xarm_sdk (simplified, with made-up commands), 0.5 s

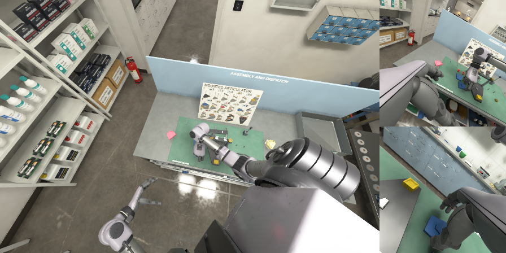R 269 -241 47, -1 2 -100, -60 80 3, 63, tips 15 8 124, 24 85 125, 5 86 125, -11 40 66, -27 38 59. L 298 93 244, -50 -67 -55, -86 47 21, 96, tips 15 12 123, 26 -105 124, 5 -106 125, -16 -106 122, -40 -102 103. Base. Head -48 66. Camera 200 -44 962, 27 -30 -91, -74 -67 0
right.set_servo_cartesian([269.4, -240.5, 46.6, 178.5, 0.4, -143.4])
right.set_gripper_position(558)
right.move_thumb(14.7, 7.6, 124.3)
right.move_index(24.0, 85.4, 125.3)
right.move_middle(5.0, 85.7, 125.3)
right.move_ring(-11.3, 39.9, 66.1)
right.move_little(-27.1, 37.9, 59.5)
left.set_servo_cartesian([297.6, 93.3, 244.4, 159.1, -53.9, -101.6])
left.set_gripper_position(850)
left.move_thumb(15.0, 12.0, 123.1)
left.move_index(25.9, -105.5, 124.4)
left.move_middle(5.0, -106.2, 125.3)
left.move_ring(-16.1, -106.3, 121.7)
left.move_little(-39.7, -102.0, 103.2)
base.move(0.0, 0.0, 0.0)
head.move(-48.0, 66.0)

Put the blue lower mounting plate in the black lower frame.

right.set_servo_cartesian([269.3, -241.0, 37.3, 178.7, 0.2, -143.5])
right.set_gripper_position(555)
right.move_thumb(14.9, 8.4, 124.0)
right.move_index(24.2, 85.2, 125.3)
right.move_middle(5.0, 85.1, 125.3)
right.move_ring(-11.5, 39.7, 65.5)
right.move_little(-27.4, 37.8, 59.6)
left.set_servo_cartesian([297.9, 93.2, 244.2, 159.0, -53.9, -101.6])
left.move_index(25.9, -105.4, 124.4)
base.move(0.2, 0.2, 0.0)
